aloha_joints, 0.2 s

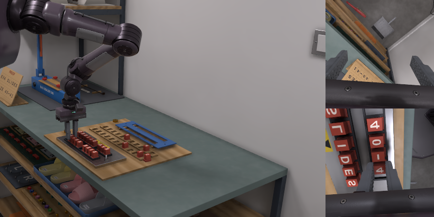R joints 44 76 -92 126 -55 -35 83, 241 -272 49, 0 -1 -100, -72 69 0, 19. L joints -28 130 31 111 -72 30 136, 443 320 364, 0 0 -100, 0 100 0, 110. Torso joints 885. Base. Camera -1255 -801 683, 95 10 -31, 13 -99 5
[-0.490, 2.270, 0.532, 1.944, -1.257, 0.528, 2.382, 1.00, 0.764, 1.319, -1.598, 2.200, -0.961, -0.608, 1.457, 0.17, 0.885, 0.000, 0.000, 0.000]

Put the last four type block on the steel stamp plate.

[-0.491, 2.270, 0.532, 1.943, -1.257, 0.528, 2.382, 1.00, 0.761, 1.313, -1.599, 2.194, -0.959, -0.609, 1.456, 0.28, 0.885, 0.000, 0.000, 0.000]
